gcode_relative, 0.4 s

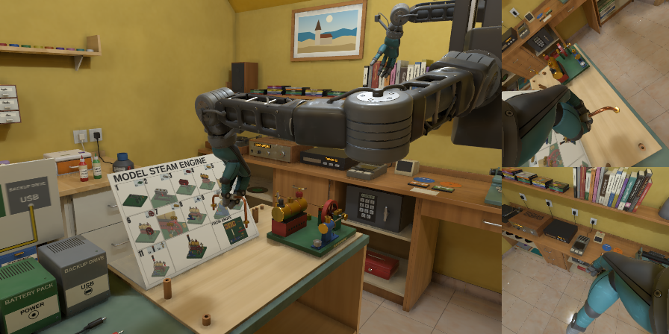R 492 -417 559, 36 33 -87, 4 -94 -34, 96, tips 15 -12 123, 21 106 124, 4 106 125, -13 107 122. L 426 554 229, 1 41 -91, 2 91 41, 0, tips 16 -45 121, 23 -52 124, 6 -51 123, -11 -43 56. Base. Camera -122 1103 503, 64 -73 -24, -75 -66 1

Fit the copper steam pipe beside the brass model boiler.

T2 G91 G1 X-2.5 Y-89.7 Z4.8 A0.1 B-0.2 C0.2 S0.0
T2 M100 (thumb) -0.2 2.6 1.4
T2 M100 (index) 0.0 1.0 0.1
